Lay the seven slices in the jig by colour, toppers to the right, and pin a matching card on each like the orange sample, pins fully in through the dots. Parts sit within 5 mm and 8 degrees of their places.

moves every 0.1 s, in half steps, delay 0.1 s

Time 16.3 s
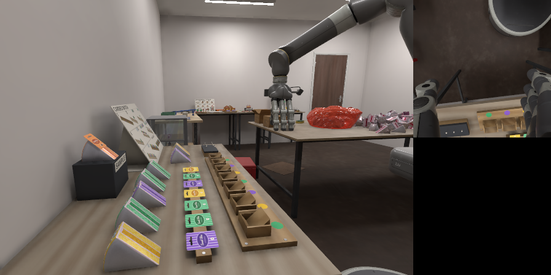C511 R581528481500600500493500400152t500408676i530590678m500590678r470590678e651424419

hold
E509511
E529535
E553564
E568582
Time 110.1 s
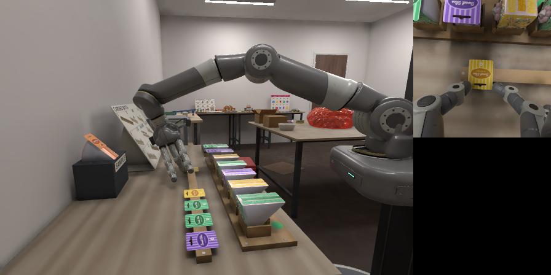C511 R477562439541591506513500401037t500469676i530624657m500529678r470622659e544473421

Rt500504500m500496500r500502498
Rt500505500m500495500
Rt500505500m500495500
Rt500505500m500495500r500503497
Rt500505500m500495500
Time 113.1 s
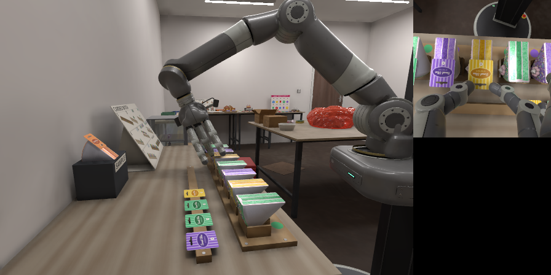C511 R502544429541591505512500401025t500474676i530615664m500523679r470615664e565443417

R500508500
hold
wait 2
Rt500500499i500503499m500499499r500502499
Rt500497500i500506496m500503499r500506495
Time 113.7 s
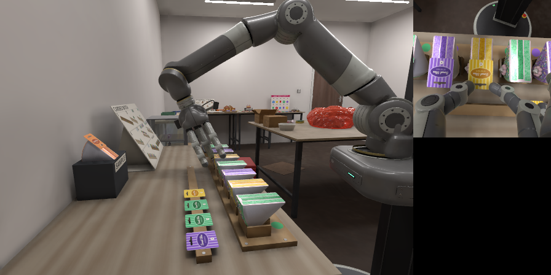C511 R502545429541591505512500401025t500474676i530615664m500523679r470615664e565443417

Rt500495500i500508494m500506499r500508493
Ri500506495m500506500r500507494
Rr500504497
R500498498r500502499
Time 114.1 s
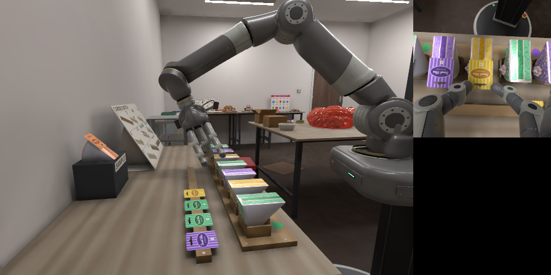C511 R502545429541591505512500401033t500470676i530623658m500527678r470623658e565443417

R496486484
R490478467
R481486441
R476502417
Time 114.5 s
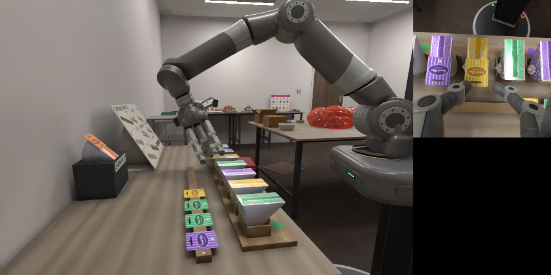C511 R501542425540591505512500401036t500469676i530624657m500529678r470625657e565443416

R473512406
R474516403
R473520406
R473522406
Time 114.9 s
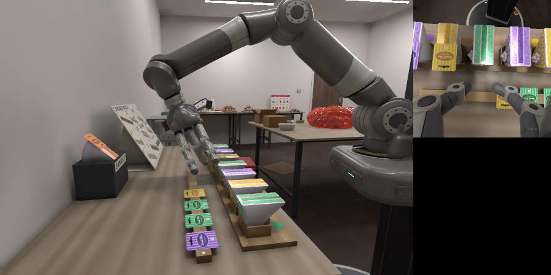C511 R496544406541591505512501401036t500469676i530624657m500529678r470625657e560447408

R473524406498498500500
R475526407
R475528414
R478530425
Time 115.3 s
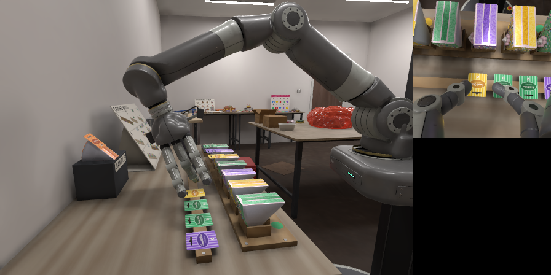C511 R490550385541591505513500401036t500469676i530624657m500529678r470625657e552454400

R485528446
R492524467
R497516486
R499510496
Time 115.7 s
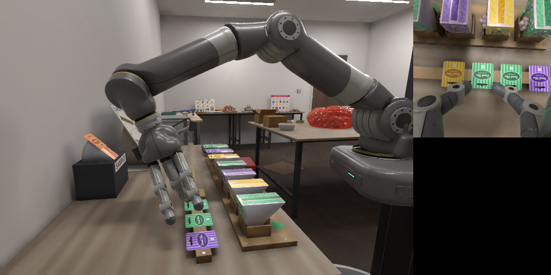C511 R486556372541591506513500401036t500469676i530624657m500529678r470625657e548461394

hold
hold
hold
R500508502
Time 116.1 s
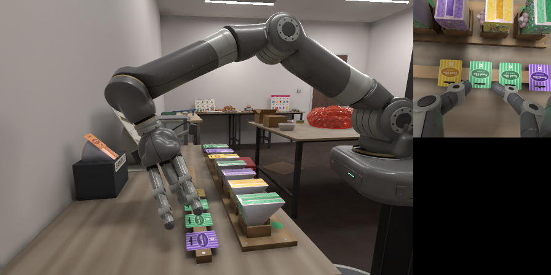C511 R486557371541591505513500401036t500469676i530624657m500529678r470625657e547462394

R500518502
R500522500
R500518500
hold
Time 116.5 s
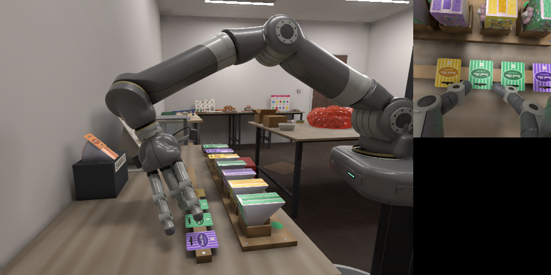C511 R486561371541591505513500401036t500469676i530624657m500529678r470625657e546463394

hold
hold
R500500500
Rt500504500m500496500
Rt500505500m500495500
